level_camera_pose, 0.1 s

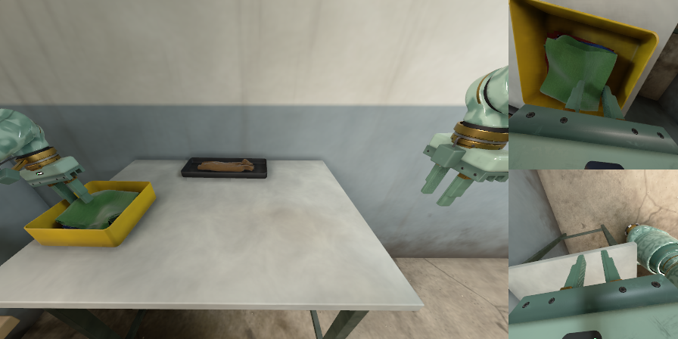R 400 241 287, 1 100 1, 0 1 -100, 29. L -499 329 370, 21 98 0, -98 21 -1, 32. Base. Head 0 32. Camera 1244, 0 52 85, 100 0 0
R600560322501600501500501400029 L375582342521598500402521499032 B500500500 E500500

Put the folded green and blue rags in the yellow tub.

L375577342516599500401516499032 E499500
